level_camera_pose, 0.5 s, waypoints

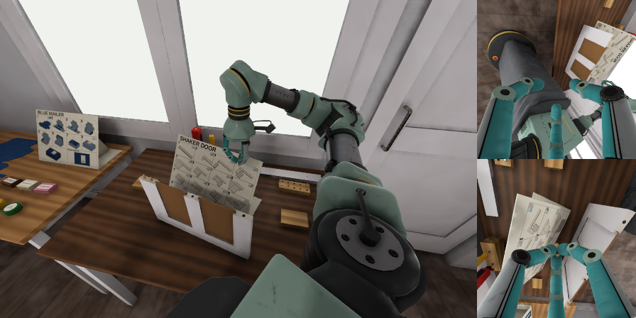R 2 358 457, 0 100 1, -58 1 -82, 3, tips 0 -8 146, 9 5 146, -9 5 146. L -445 214 -40, 38 82 43, -40 -27 87, 46, tips 0 31 146, 27 -15 146, -27 -16 146. Base. Head -48 38. Camera 685, 0 62 79, 100 0 0
R501590364500600501442501418003t500500500i500500500m500500500 L389553240538582543460473587046t500500500i500500500m500500500 B500500500 E500500

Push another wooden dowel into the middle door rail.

R467593345500600500458500409000t500505498i493496495m508497496 Lt500501500 E501500
